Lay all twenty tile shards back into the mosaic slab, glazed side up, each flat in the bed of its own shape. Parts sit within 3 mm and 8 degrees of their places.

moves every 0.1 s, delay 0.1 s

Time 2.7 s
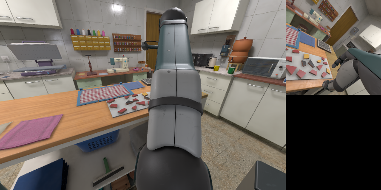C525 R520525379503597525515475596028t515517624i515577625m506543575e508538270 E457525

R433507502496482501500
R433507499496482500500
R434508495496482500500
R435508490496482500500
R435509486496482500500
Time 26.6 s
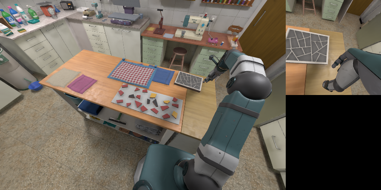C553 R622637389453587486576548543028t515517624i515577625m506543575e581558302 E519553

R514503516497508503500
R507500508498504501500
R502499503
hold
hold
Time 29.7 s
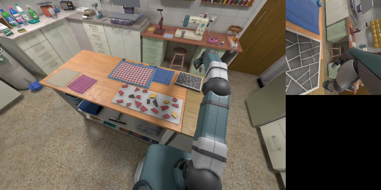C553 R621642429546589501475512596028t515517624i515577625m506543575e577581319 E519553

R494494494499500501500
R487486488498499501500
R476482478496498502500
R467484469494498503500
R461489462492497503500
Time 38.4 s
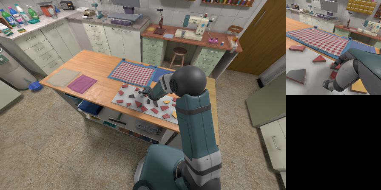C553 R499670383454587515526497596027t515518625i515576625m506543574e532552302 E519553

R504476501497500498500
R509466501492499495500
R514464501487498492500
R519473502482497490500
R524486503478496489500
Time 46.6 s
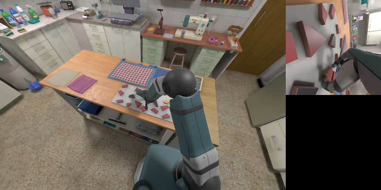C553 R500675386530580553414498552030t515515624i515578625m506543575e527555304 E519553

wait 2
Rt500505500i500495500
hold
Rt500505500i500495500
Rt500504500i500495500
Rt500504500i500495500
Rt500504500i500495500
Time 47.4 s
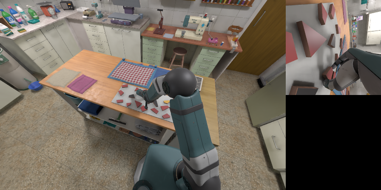C553 R500675386530580553414497552022t515521625i515572625m506543575e527555304 E519553

Rt500505500i500495500
Rt500502499i500497499m500500499
R500500499499501501500t500503499i500496499m500500497
R500499499495505504500t500505499i501494499
R501498499490509507500t500506499m500500497
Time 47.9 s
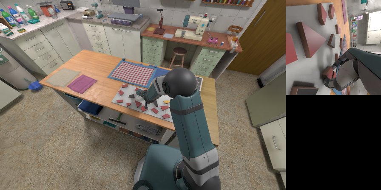C553 R500675385529581551415497553019t515523624i515569625m506544573e527555304 E519553

R501498499485515511500m500500497
R501498499483520514500
R502499499484523516500
R502499499486525517500
R502499501488525517500
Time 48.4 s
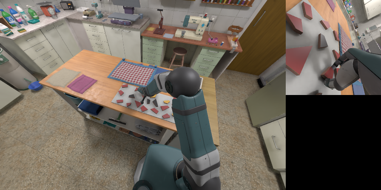C553 R500674383519596518439497579018t514523624i515569626m506544569e529553303 E519553

R503499502490526518500
R504500502492527518500
R505500501495526519500
R505501500497526520500
R505501499498526521500t502505500i500495499m500500499
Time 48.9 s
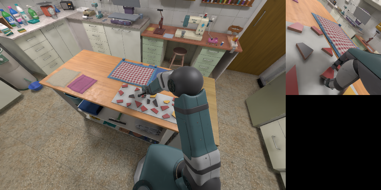C553 R501674383488599501485497599018t514523624i515569626m506544569e531553304 E519553

R505501499500525521500
R505501498502524522500
R504502497505523524500
R504503497507521524500
R504504496509518524500
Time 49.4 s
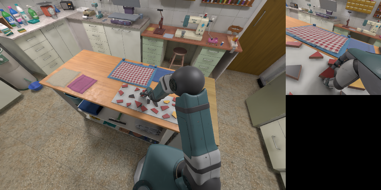C553 R502674383455588515527497596018t516523625i515569626m506544568e532554305 E519553

R503503497510514522500
R502503497508510517500
R502502498506506512500
R501501499504503506500
hold
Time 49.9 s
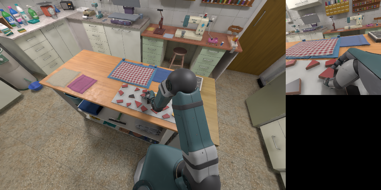C553 R502675382433563540550498586018t516523625i515569626m506544568e532560310 E519553

Rt499505499
hold
Rt499503499i500497499
Rt500501500i500499500
Rt500499500i500501500
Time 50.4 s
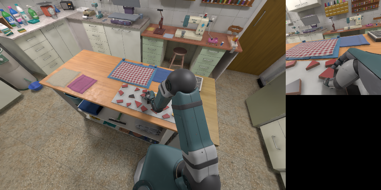C553 R502675382433562541550497586018t516523625i515569625m506544568e531561311 E519553

Rt500497500i500503500
Rt500495500i500505500
Rt500495500i500506500m500500502
Rt499497500i500503500m500500504
Rm500500505
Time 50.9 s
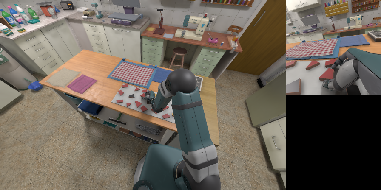C553 R502675382433562541550497586026t516518625i515575626m506543569e531561311 E519553

R500498501499500499500t499500500
R500490501497498495500
R499483502495494489500
R497485502491487478500m500500501
R496491504488480470500
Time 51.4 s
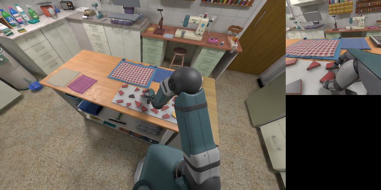C553 R502671383439572533544497590027t515518625i515575626m506543574e532556307 E519553

R496495504490474467500
R495497503493470468500
R495498502497467469500
R495499500501465471500
R495500499506464473500
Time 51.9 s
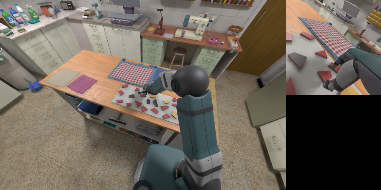C553 R502670383485599502490497599027t515518625i515575626m506543574e533551301 E519553

R495501498509464474500
R496502496513465475500
R496502495516466477500
R497502495519470479500
R498503495520474482500
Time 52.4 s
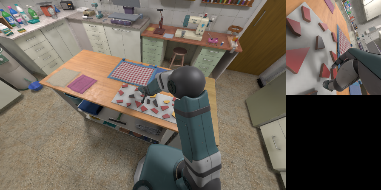C553 R501670383524593528430496571027t515518625i515575626m506543574e530551300 E519553

R499503496517481486500
R500502497512488491500
R500501498506495496500
hold
R500500500500500500500
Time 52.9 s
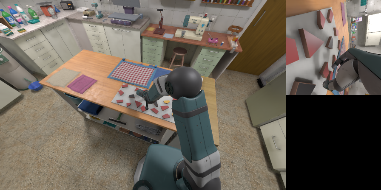C553 R501671382529579554414497551027t515518625i515575626m506543574e528551300 E519553

hold
R500500501t500506500i500494500
R499500503496503503500
R498502504493506505500t500506500i500494500
R498508504493505504500t500506500i500494500
R498512503496503503500t500506500i500494500
R499508501498502502500t500506500i500494500
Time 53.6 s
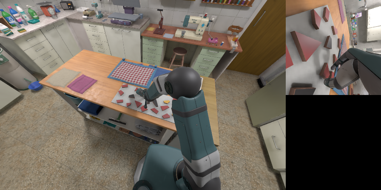C553 R500672383528584546417497556016t515525625i515568626m507543574e528552302 E519553

Rt500502499i500497499
Rt501504498i501495498m500500498
Rm500500497
Rt501506499i501495499m500500497
R500500500499500500500m500500497
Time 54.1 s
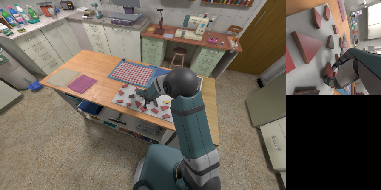C553 R500675383528585544418497558012t515527624i515565625m507544573e527554303 E519553

R500499501496504503500
R501499501493508506500m500500497
R501499501490513509500
R501499501487517512500
R501499501487520514500
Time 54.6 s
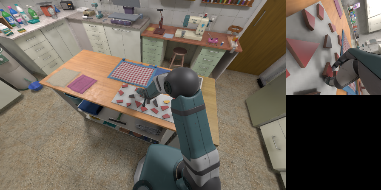C553 R500675383525591533426497567012t515528624i515565625m507544568e528553303 E519553

R502499501489521514500
R502499501491519513500
R502499501493517511500
R502500501495513509500
R502500501497509506500
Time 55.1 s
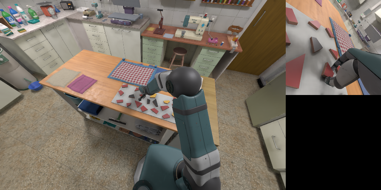C553 R500674383508599507455497589011t515528624i515565625m507544568e529553303 E519553

R501500500499505503500
hold
hold
R500500500500500500500
Rt500502500i500498500
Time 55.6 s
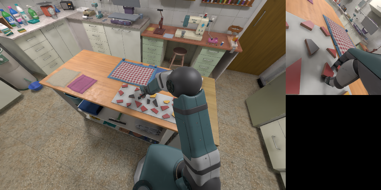C553 R500674383503600504463497593011t515528624i515565625m507544568e530553303 E519553

Rt500499500i500501500
Rt500498500i500502500
Rt500496500i500504500
Rt500489500i500511500m500500502
Rt500489500i500511500m500499503
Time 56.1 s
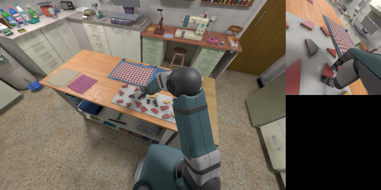C553 R500674383503600504463497593015t515526625i515567626m507544568e530553303 E519553

Rm500500505
hold
hold
R500499500m499500501
R500494500499502502500
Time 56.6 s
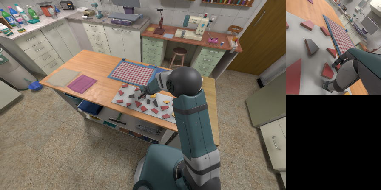C553 R500674383503600504463497593031t515515625i515578626m507543573e530553303 E519553

R500486500499506504500m500500501
R501486499498513509500
R501494497496520515500
R500500498496521516500
R500502499498517514500
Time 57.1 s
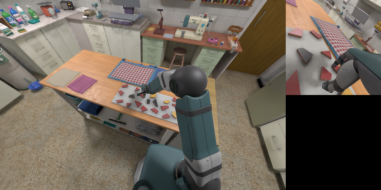C553 R499670382486599501486497599031t515515625i515578626m506543574e531551301 E519553

R501501499499510508500
R501500499500504503500
hold
R500500500500500500500
Rt501502500i500498500
R499501499500502502500t501505500i500495500
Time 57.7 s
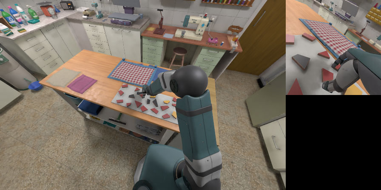C553 R499670382476597502499497600031t515515625i515578626m506543574e532551301 E519553

R497503498500504504500t500505500i500495500
R496507498500504504500t500505500i500494500
R497511499500503503500t500505500i500494500
R499511499t500504500i500494500
Rt500505500i500494500
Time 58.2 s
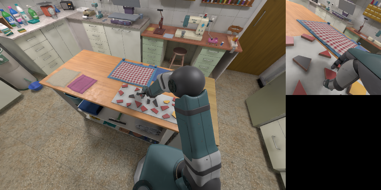C553 R498673381471596503504498600021t515521625i515571626m506543574e531552303 E519553

Rt500503499i500496499
Rt500504499i500496499m500500497
hold
Rm500500497
R500494500m500500497
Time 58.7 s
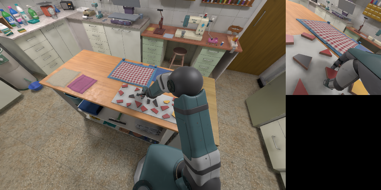C553 R498674381471596504505498600019t515522624i515569626m507543572e530553303 E519553

R500486500t500505499i501495499
R500486500m500500498
R500493500t500503500i500497500m500500505
hold
Rt499502501i499498501
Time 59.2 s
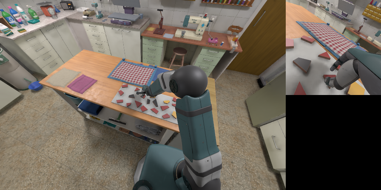C553 R497670381471596504505498600011t516528624i516563625m507543572e531551301 E519553

Rt500503501i500497501
Rt499504500i500495500
Rt500499500i500498500
R500500500500498498500t500486500i500517500
R499500500500495496500t500484500i499519500
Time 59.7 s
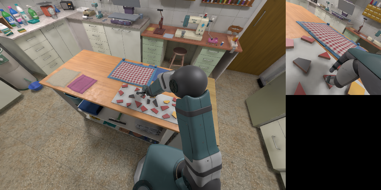C553 R497670381471596503504498600007t515529624i516560626m507544574e531551301 E519553

R498501500500494495500
R498501500500493495500t500495500
R499500500500495496500
hold
hold
